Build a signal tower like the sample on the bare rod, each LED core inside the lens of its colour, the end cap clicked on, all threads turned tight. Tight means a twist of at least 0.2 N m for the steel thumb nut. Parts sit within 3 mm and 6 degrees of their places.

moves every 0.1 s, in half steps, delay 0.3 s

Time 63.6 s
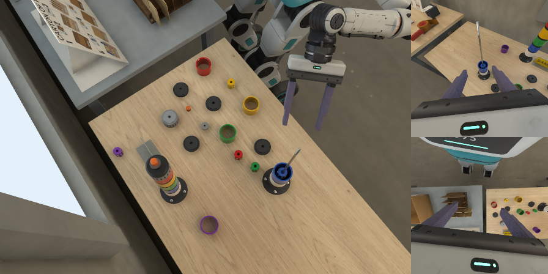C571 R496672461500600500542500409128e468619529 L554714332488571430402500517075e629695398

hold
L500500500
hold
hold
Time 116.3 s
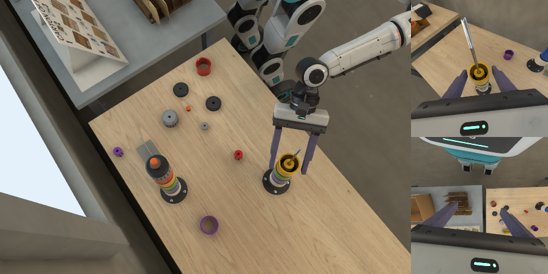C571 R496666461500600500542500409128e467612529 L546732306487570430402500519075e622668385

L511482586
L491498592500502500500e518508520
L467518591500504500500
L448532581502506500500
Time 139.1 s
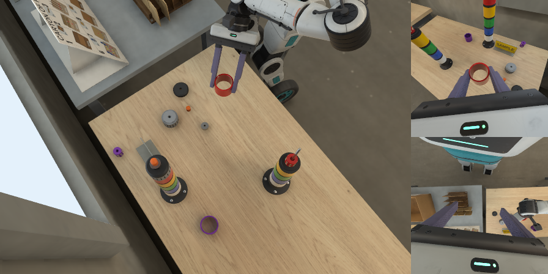C571 R496666461500600500542500409128e467612529 L506730364481571432404500526055e575658366

L547428432500486500500
L549428432500486500500
L548428434498486500500
L550430437498486500500
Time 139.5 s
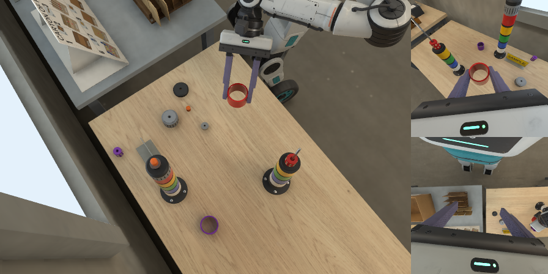C571 R496666461500600500542500409128e467612529 L514717351487571431402500518055e590658368

L552430435498488500500
L553432433498488500500
L555436432498486500500
L556442428498488500500e514514509
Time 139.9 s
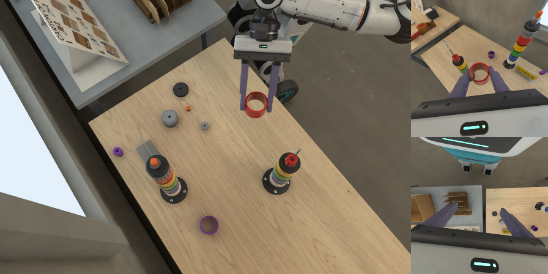C571 R496666461500600500542500409128e467612529 L527699335495571430400500507055e604662373

L556452426498488500500e512518509
L554470425498490500500
L547486430498492500500
L536498446498494500500
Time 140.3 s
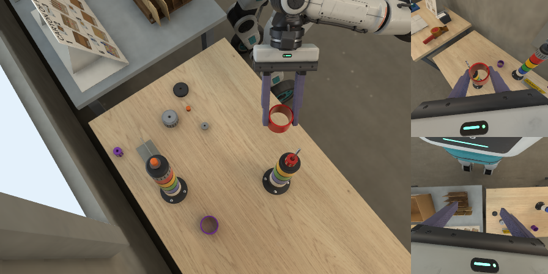C571 R496666461500600500542500409128e467613529 L539687319501571430400500498055e608665375

L521502466498496500500
L510502484
hold
hold
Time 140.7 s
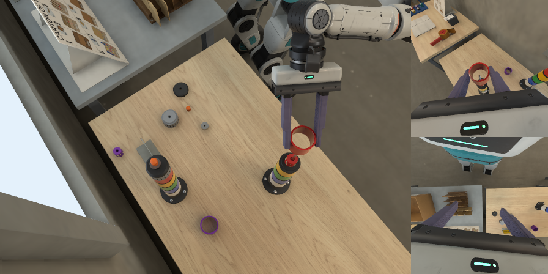C571 R496666461500600500542500409128e467613529 L547685307505571430400500493055e610666376

hold
L498522502
L498546502
L500570500
L500586500
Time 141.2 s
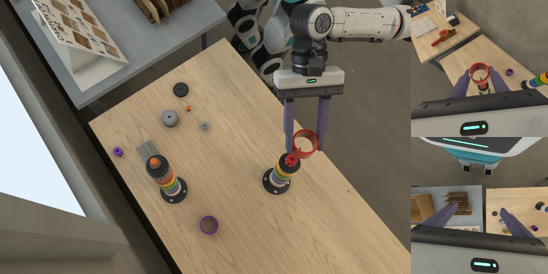C571 R496666461500600500542500409128e467613529 L547685306505570429400500493055e610666376

L500594500e511510508
L500592500e511510508
L500576500502500500500e507508506
L500558502
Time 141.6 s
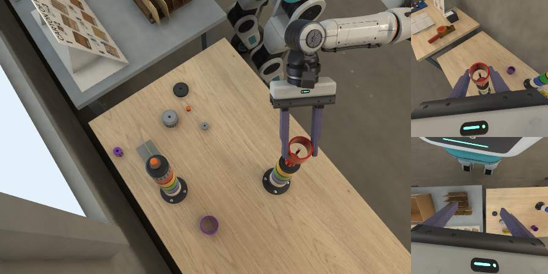C571 R496666461500600500542500409128e467613529 L547699306505570429400500493055e613667378

L500540502
L500522500500500500519
L500510500
hold
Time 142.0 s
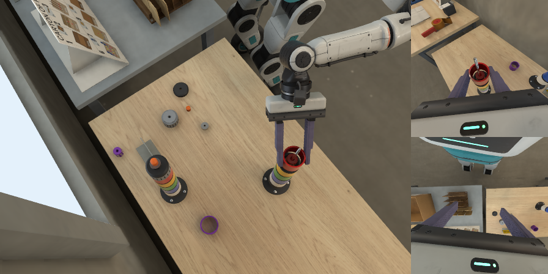C571 R496666461500600500542500409128e467612529 L547716306505571430400500493055e614669379

hold
hold
hold
hold
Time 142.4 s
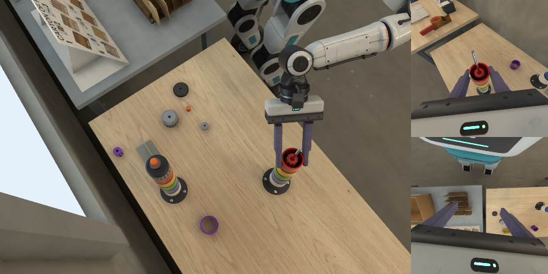C571 R496666461500600500542500409128e467612529 L547719307505571429400500493060e614668379

hold
L498494520
L495488546500500500504
L491482572500502500500
L482484588500504500500
L458504585500510500500
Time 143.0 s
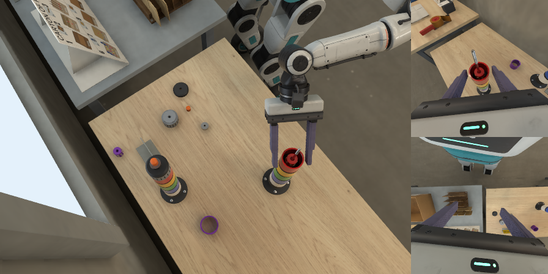C571 R496666461500600500542500409128e467612529 L546719310505571430400500493074e615669380

L432526572500516500500e466486477
L416540558502520498500
L411544547502522500500
L410552543502522500500
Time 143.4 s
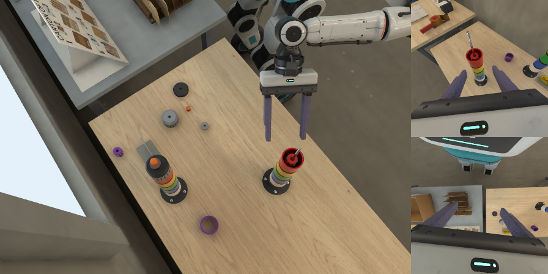C571 R496666461500600500542500409128e467612529 L542717325502570429400500497078e615668380

L408552540500524500500
L406552538500524500500
Re500502500 L408552538502524500500e419498479
L410550541502524500500
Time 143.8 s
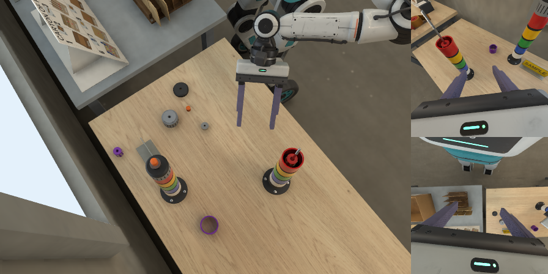C571 R496666461500600500542500409128e467612529 L520728338490571430401500515078e596661370

L409550545502526500500
L407546544500526502500
L409546545500524502500
L409546545502524500500
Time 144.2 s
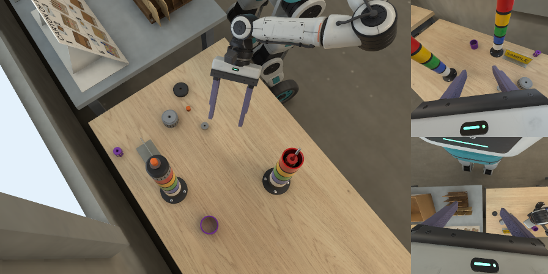C571 R496666461500600500542500409128e467613529 L500739346478571433405501532078e577661367

L409546545502524500500e418516512
L410550543500524500500e419516516
L414554539500522500500e427524520
L426558530502518500500e438532522
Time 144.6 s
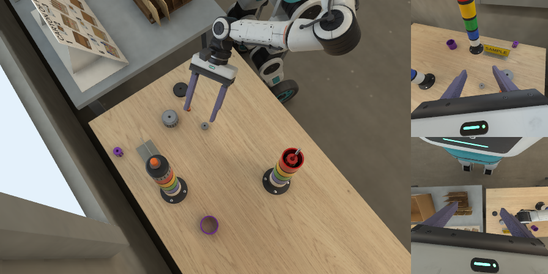C571 R496666461500600500542500409128e467613529 L483748355467571437412500547078e563663367

L441556520502516500500e451528520
L461546510500512502500
L481534502500508502500
L492516498
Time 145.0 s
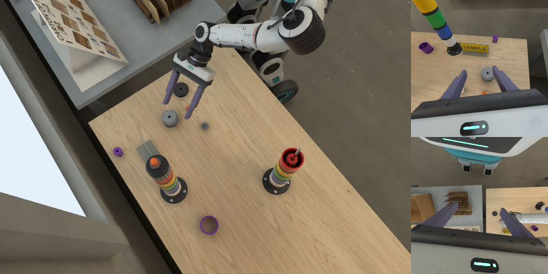C571 R496666461500600500542500409128e467613529 L464760363458571443420500560078e546669371

hold
hold
hold
hold
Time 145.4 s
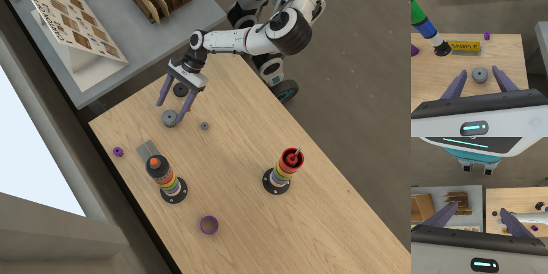C571 R496666461500600500542500409128e467613529 L459768364454571446424500565078e542673374

L497514493
L494528489
L492542488
L492546488
L495540493
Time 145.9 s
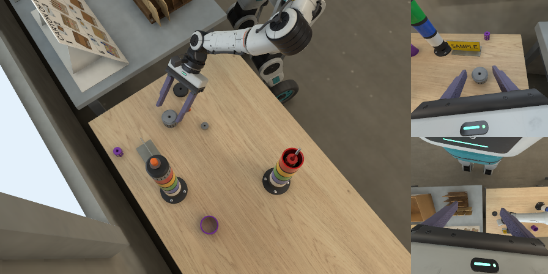C571 R496666461500600500542500409128e467613529 L458770363454571446424500565078e541675374

L498526498500500500474
L500514500
L500506500
hold
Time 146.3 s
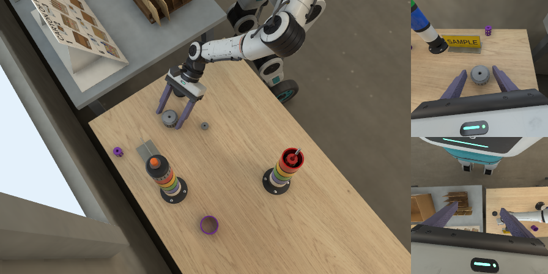C571 R496666461500600500542500409128e467613529 L457778361454571446424500565078e539679376

hold
hold
hold
L500480500e499480496
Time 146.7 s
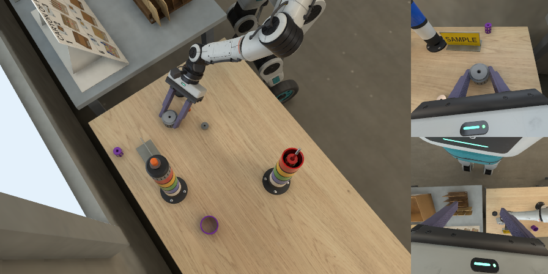C571 R496666461500600500542500409128e467613529 L457780361454571446424500565055e539681377

L502454498
L517428489500496500500
L533416480500492500500
L547412471500490500500e559446469
L556416465500490500500e567450473
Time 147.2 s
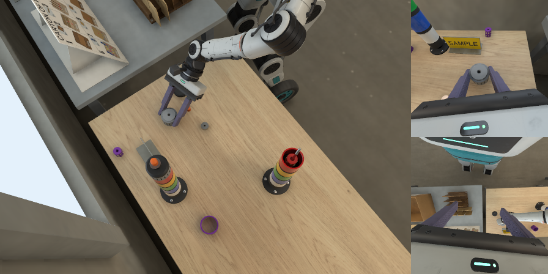C571 R496666461500600500542500409128e467612529 L458771361455571446423500564055e541674374

L563422460498490498500e574454477
L566426458500490500500
L568428459500488500500
L568426457500486500500
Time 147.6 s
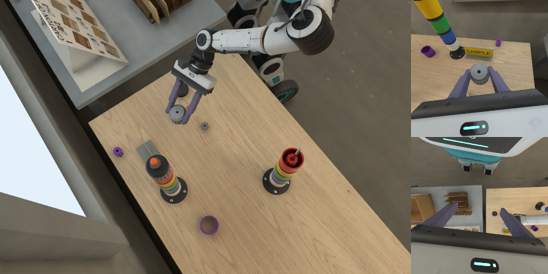C571 R496666461500600500542500409128e467613529 L470752353459571443419500558055e556664368

L566426457498488500500
L568428457498488500500
L568428459500486500500
L568428459500486500500
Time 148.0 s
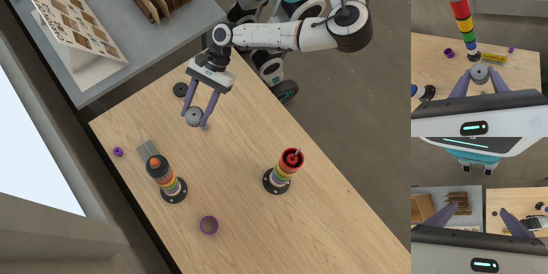C571 R496666461500600500542500409128e467613529 L483738345463571440414499552055e571660366

L566426458500488498500
L566426458500486498500
L568426459498486500500
L568428459498488500500
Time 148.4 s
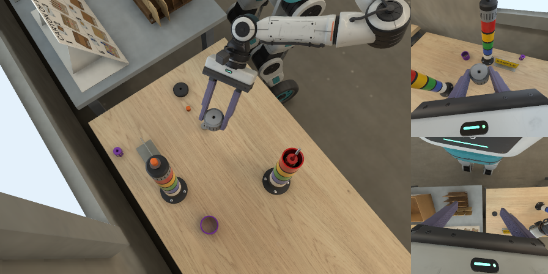C571 R496666461500600500542500409128e467613529 L498723336469571437410500543055e590659368

L568428457500488500500
L568428457500486500500
L568428457498486500500
L568430457498488500500e521522515
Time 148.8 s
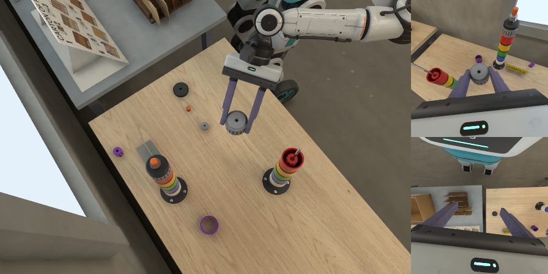C571 R496666461500600500542500409128e467613529 L512706327475571434406500535055e603662373

L572434456500488500500e520522512
L575442454500490500500
L575466454498490498500
L570486457498492500500
